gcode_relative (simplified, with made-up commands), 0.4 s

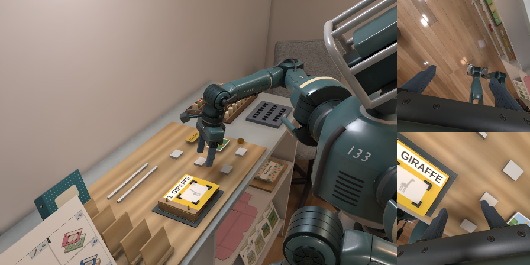R 277 -440 86, 13 -4 -99, 7 -100 5, 69. L 393 339 266, 0 0 -100, 0 -100 0, 110. Base. Camera 633 662 827, -25 -83 -49, -96 28 2

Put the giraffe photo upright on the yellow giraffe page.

T1 G91 G1 X-61.5 Y-95.2 Z-1.2 A0.9 B4.7 C25.0 S68.6
